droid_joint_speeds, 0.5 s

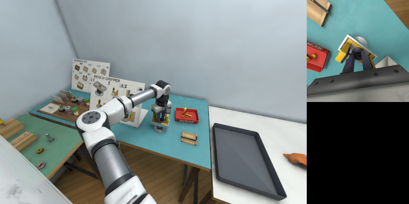R joints -73 94 93 91 86 88 101, 732 253 945, 0 1 -100, -87 49 1, 21. Torso joints 676. Base. Camera 246 41 1481, 70 38 -61, 48 -88 0

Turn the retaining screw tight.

[0.00, 0.06, 0.06, 0.00, -0.05, -0.05, -2.06, 0.80, 0.000, 0.000, 0.000, 0.000]
